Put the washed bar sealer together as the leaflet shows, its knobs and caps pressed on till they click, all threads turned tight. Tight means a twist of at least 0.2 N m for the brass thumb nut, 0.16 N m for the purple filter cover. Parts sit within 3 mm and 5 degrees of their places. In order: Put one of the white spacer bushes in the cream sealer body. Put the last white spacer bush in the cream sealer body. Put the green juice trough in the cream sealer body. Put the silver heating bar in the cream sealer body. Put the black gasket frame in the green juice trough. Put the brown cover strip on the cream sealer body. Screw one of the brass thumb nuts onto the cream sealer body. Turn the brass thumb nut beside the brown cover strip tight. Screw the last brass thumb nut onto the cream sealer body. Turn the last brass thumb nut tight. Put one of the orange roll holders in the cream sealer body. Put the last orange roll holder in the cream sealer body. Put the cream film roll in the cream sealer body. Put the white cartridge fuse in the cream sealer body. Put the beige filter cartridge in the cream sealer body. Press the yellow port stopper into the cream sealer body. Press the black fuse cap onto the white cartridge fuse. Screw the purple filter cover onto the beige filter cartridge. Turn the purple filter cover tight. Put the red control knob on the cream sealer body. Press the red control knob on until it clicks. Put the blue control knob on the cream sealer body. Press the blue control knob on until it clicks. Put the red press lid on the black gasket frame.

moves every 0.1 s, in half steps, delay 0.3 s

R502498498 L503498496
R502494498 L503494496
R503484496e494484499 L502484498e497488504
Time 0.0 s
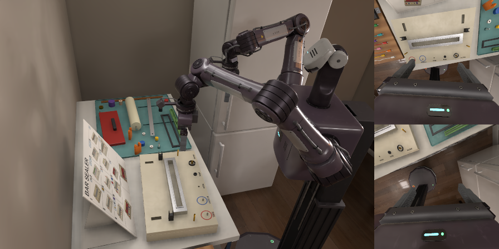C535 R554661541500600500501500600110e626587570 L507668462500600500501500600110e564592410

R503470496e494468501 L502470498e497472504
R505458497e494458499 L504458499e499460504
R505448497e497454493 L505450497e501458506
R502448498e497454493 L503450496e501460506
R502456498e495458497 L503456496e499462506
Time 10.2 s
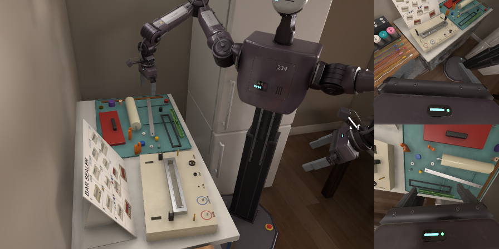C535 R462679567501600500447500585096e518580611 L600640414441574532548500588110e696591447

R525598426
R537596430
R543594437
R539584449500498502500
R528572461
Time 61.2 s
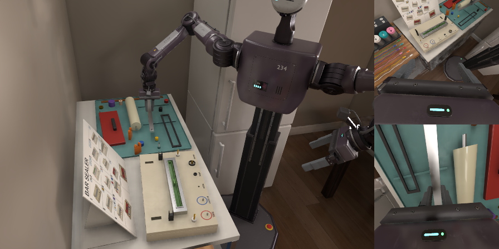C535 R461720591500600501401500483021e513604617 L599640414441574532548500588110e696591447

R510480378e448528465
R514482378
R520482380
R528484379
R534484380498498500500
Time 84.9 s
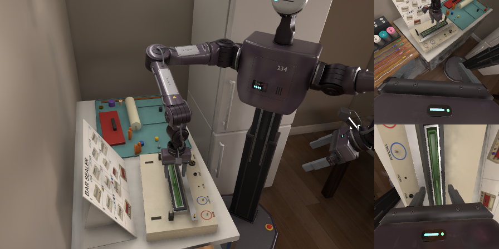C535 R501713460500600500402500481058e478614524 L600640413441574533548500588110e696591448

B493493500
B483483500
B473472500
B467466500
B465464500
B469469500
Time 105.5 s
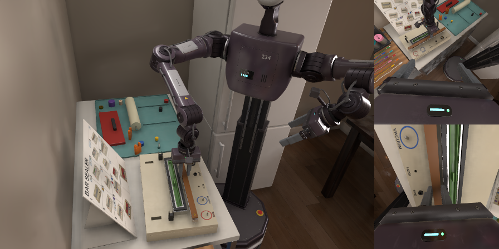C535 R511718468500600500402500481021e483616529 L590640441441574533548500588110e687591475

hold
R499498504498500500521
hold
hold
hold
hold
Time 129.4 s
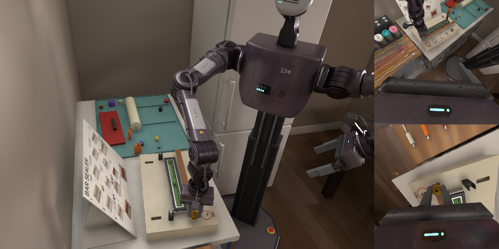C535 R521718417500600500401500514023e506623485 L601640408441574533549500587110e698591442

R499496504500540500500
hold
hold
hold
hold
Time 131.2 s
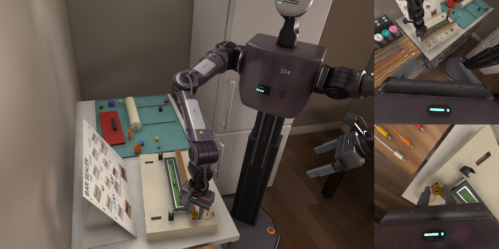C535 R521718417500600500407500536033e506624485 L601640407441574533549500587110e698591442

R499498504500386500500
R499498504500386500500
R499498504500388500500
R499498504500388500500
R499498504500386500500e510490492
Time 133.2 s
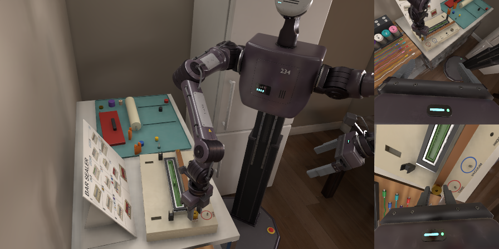C535 R521718417500600500566500575033e509611483 L601639407441574533549500587110e698591442

hold
R499498504500500500500
hold
R499498504500500500485
hold
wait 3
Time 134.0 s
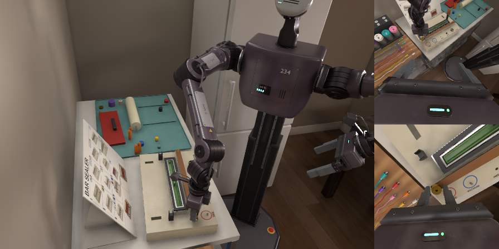C535 R521718417500600500531500595033e510610482 L601640407441574533549500587110e698591442

hold
R499498504500508500492
R499498504500546500500
R499498504500588500500
R499498504498606500500
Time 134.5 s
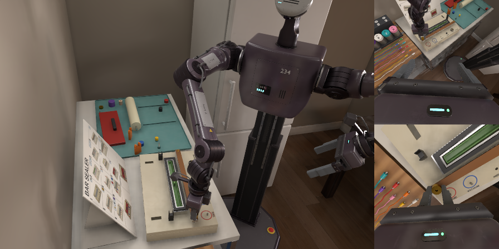C535 R521718417500600500532500595024e510610482 L601640407441574533549500587110e698591442

R499498504498608500500
R499498504500608500500
R499498504500608500500
R499498504498608500500
R499498504498608500500
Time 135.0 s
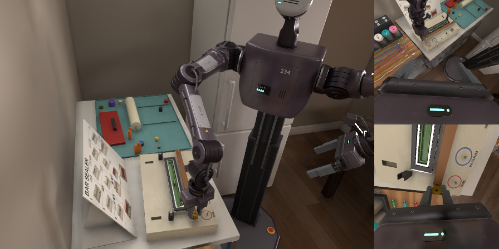C535 R521718417500600500593500538024e507616484 L601640407441574533549500587110e698591442

R499498504500608500500e506518501
R499498504500608500500e509508496
R499498504498608500500e505504495
R499498504500610500500e509502496
R499498504500610500500e509500496
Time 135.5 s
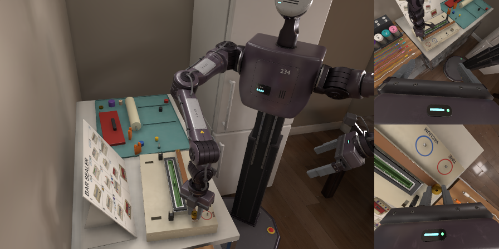C535 R521718417500600500580500440024e506622485 L601640407441574533549500587110e698591442

R499498504498608500500e505500495
R499498504500608500500e509504494
R499498504498608500500e505508495
R500498502498608500500e505504497
R500498502500608500500e509500496
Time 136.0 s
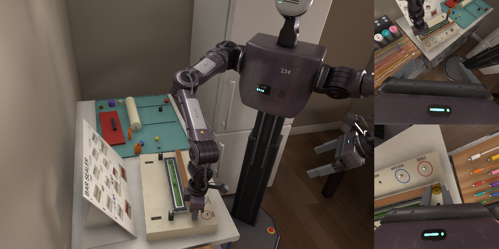C535 R521718417500600500498500400024e506622485 L601640407441574533549500587110e698591442

R500498502500608500500e509504494
R500498502498610500500e505502495
R500498502498610500500e502502498
R500498502500608500500e507506497
R500498502500608500500e509500494
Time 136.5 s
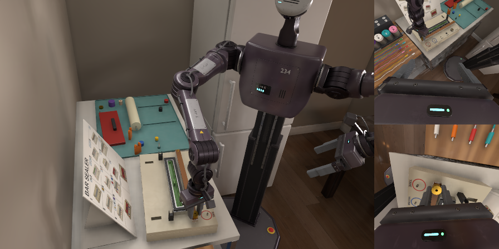C535 R521718417500600500408500460024e506623485 L601639408441574533549500587110e698591442

R500498502500608500500
R500498502500608500500
R500498502498602500500e502518498
R500498502498564500500
hold
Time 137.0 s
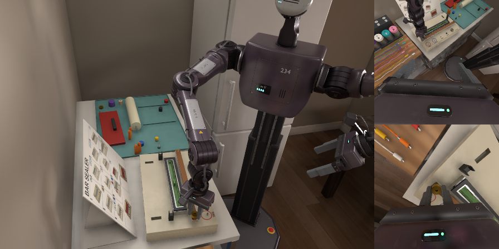C535 R521718417500600500413500550024e506624485 L601639408441574533549500587110e697591442

hold
hold
R500498502500500500510
R500498502500500500509
hold
hold
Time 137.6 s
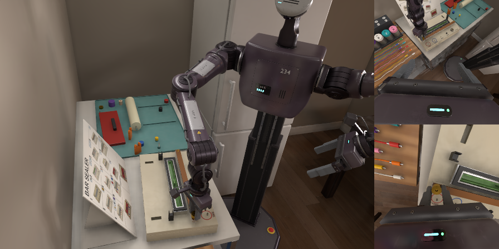C535 R521718417500600500447500585024e506626486 L601640407441574533548500587110e698591442

hold
hold
R499498506498474500500
R499498506498428500500
R499498506500396502500
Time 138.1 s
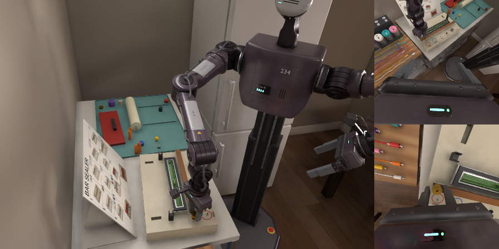C535 R521718417500600500447500585033e506626486 L601640407441574533549500587110e697591442

R499498504500388502500e511478486
R500498502500386500500
R499498504500386500500
R499498504500386500500e515472489
R499498506500386500500
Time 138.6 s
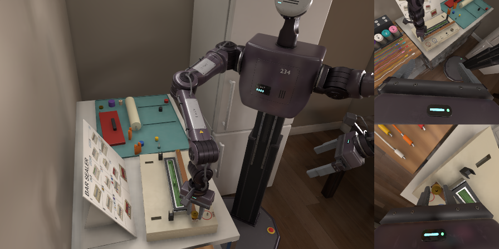C535 R521718417500600500405500532033e506622485 L601640408441574533548500587110e698592442

R499498504500386500500
R501500504500386500500
R499498504500386500500
R499498504500388502500e512490492
R499498504500388502500e509498494
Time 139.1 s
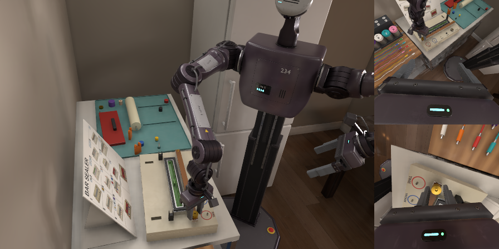C535 R521718417500600500428500430033e508615484 L601640408441574533549500587110e698591442

R499500504500386500500e505506495
R499498504500386500500e503506496
R499498504500386500500e505502495
R499498504500386500500e507502495
R499498504500386500500e505508497
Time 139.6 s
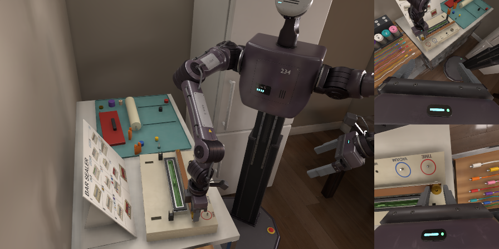C535 R521718417500600500529500404033e509612483 L601640407441574533549500587110e698591442

R499500504500386500500e503508496
R497498504500386500500e507502495
R499498504500386500500e507502495
R500498502500386500500e505506495
R499500504500386500500e505504495
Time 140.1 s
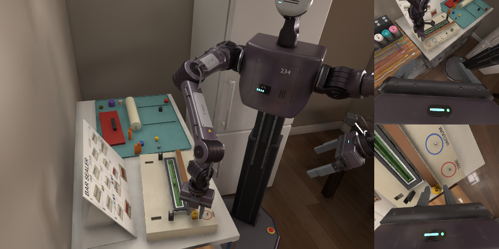C535 R521718417500600500596500470033e509612483 L601640407441574533549500587110e698591442

R499498504500386500500e507502495
R499498504500412500500
R501500504500460500500
R499498504500490500500
R499498504
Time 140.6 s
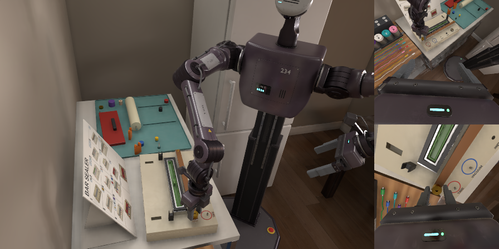C535 R521718417500600500570500571033e509611483 L601639407441574533549500587110e698591442

hold
R499498504500502500485
hold
hold
hold
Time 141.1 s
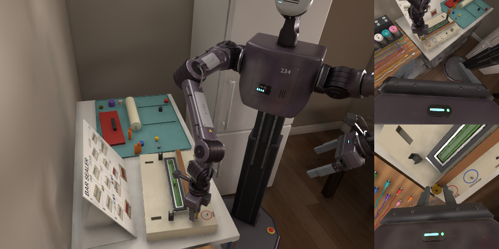C535 R521718417500600500546500589033e510610482 L601640407441574533549500587110e698591442

hold
hold
R499500504500526500491
R499500504498572500500
R499500504498602500500
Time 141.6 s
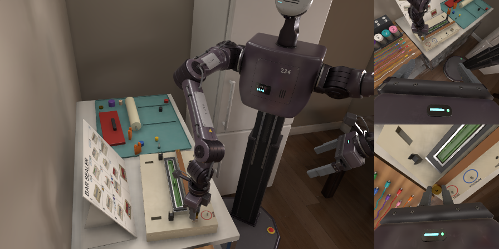C535 R521718417500600500547500588025e510610482 L601640407441574533549500587110e698591442

R499500504498612500500
R499500504500614500500
R499500504500614500500
R499500504498614500500
R499500504498614500500
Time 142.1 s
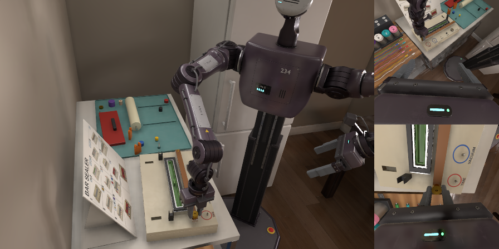C535 R521718417500600500596500528024e507616484 L601640407441574533549500587110e698591442

R499500504500614500500e507520497
R499500504500614500500e509508494
R499500504500614500500e509504494
R499500504498614500500e505502493
R499500504498614500500
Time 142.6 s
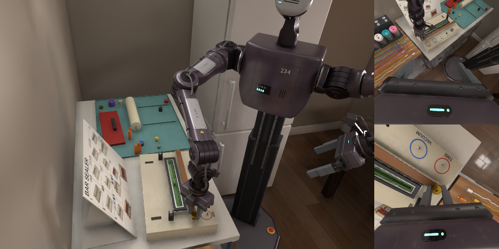C535 R521718417500600500569500428024e506622485 L601640408441574533548500587110e698591442

R499500504500614500500e506510499
R499500504500614500500e509500494
R499500504500614500500e509500494
R499500504498614500500e505502493
R499500504498614500500e505500493
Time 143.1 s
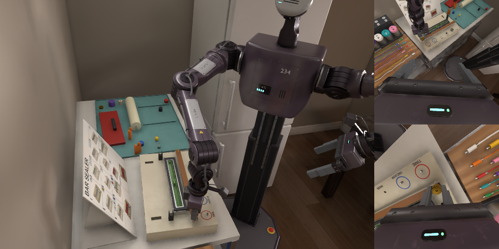C535 R521718417500600500479500402024e506624485 L601640407441574533549500587110e698591442

R499500504500614500500e509500494
R499500504500614500500e507506497
R499500504500614500500e507506497
R499500504500614500500
R499500504500614500500e506516501
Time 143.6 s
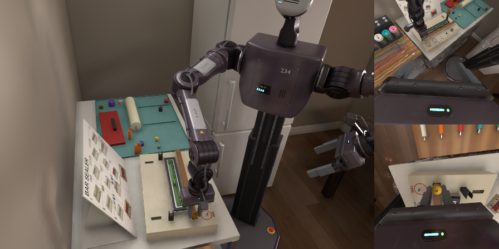C535 R521718417500600500401500484024e506623485 L601640408441574533549500587110e698591441

R499500504500614500500
R499500504500588500500
R499500504500542500500
hold
hold
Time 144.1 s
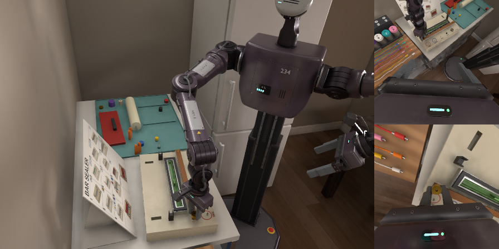C535 R521718417500600500438500579024e506626486 L601640407441574533549500587110e697591442

R499500504500500500510
R499500504500500500508
hold
hold
R501498504498492500500
R501498504498452500500
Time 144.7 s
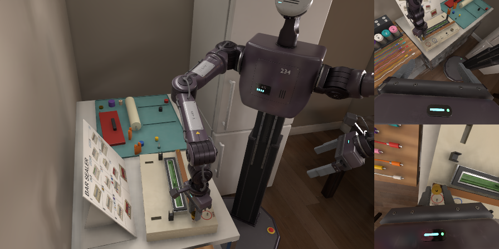C535 R521718417500600500447500585029e506627486 L601640407441574533549500587110e698591442

R499496504500408500500
R500496502500388500500e513474484
R500498502500386500500
R499498504500386502500
R499498504500388500500
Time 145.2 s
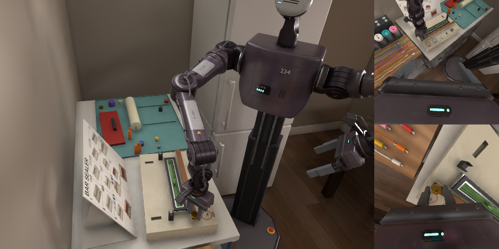C535 R521718417500600500420500560032e506626486 L601640408441574533549500587110e698591442

R499498504500388500500e514472491
R499500504500386500500
R501498504500386500500
R499498504500386500500
R497498504500386500500
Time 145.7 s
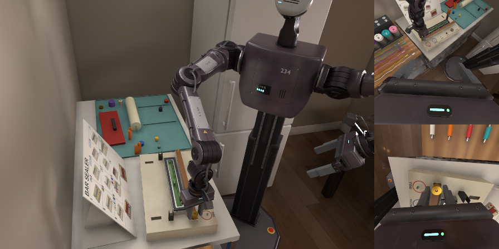C535 R521718417500600500409500458032e507618484 L601640407441574533549500587110e698591442

R499498504500386500500e510488492
R499498504498386500500e507496497
R499498504500386500500e505502495
R499498504500388500500e505504495
R501500504500388500500e505504495
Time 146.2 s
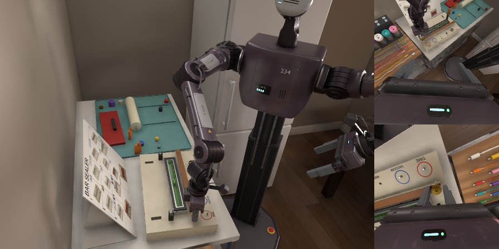C535 R521718417500600500496500400032e509612483 L601640407441574533549500587110e698591442

R499498504500386500500e505502495
R499498504500386500500e505508497
R499498504500386500500e503508496
R499498504500386500500e505502495
R499498504500386500500e505504495
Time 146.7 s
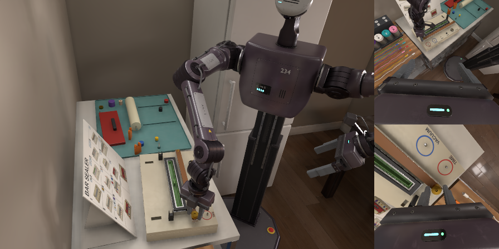C535 R521718417500600500592500460032e509611483 L601640407441574533549500587110e698591442

R499500504500386500500e505504495
R499500504500386500500e505502495
R499498504500394500500e507502495
R500498502500434500500
hold
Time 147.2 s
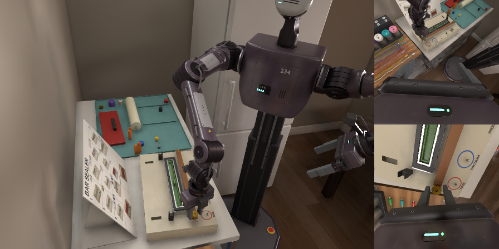C535 R521718417500600500584500554032e509612483 L601640408441574533549500587110e698591442

hold
hold
R499498506500500500485
hold
hold
hold
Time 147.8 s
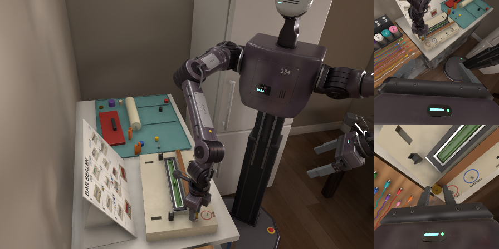C535 R521718417500600500547500588032e510611482 L601640407441574533549500587110e698591442

hold
hold
hold
hold
R499500504500526500493
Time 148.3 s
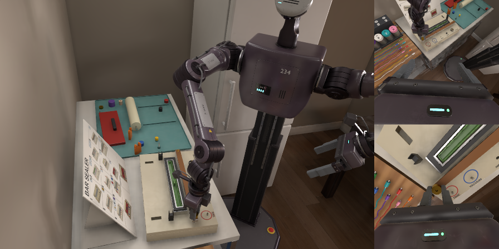C535 R521718417500600500547500588023e510611483 L601640407441574533549500587110e698591442

R499498504500572500504
R500498502500604500500
R500498502498614500500
R500498502498614500500
R499498504498614500500
R499498504498614500500
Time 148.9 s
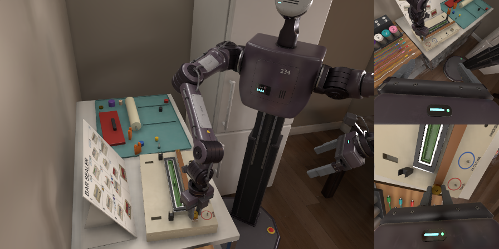C535 R521718417499600500588500548023e508615483 L601640407441574533549500587110e698591442

R499498504498614500500
R499500504498614500500e505518497
R499500504500614500500e509510498
R500500502500616500500e509506498
R500500502498614500500e507498493
